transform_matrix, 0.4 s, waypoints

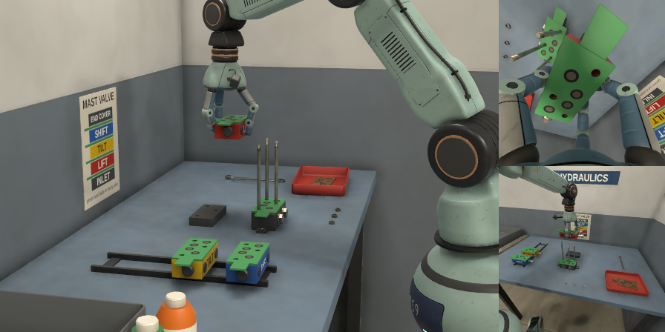R 346 -423 218, 1 -1 -100, 92 -40 1, 45, tips 0 -54 146, 14 12 143, -14 12 143. Base. Camera 583 1232 505, -17 -96 -22, -98 17 0
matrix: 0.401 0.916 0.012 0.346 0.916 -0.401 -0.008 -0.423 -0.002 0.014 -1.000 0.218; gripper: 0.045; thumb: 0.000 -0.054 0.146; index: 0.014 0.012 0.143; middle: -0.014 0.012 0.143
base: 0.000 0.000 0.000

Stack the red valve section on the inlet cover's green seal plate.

matrix: 0.401 0.916 0.000 0.338 0.916 -0.401 -0.002 -0.418 -0.002 0.001 -1.000 0.223; gripper: 0.029; thumb: 0.000 -0.024 0.140; index: 0.013 -0.007 0.137; middle: -0.012 -0.008 0.137
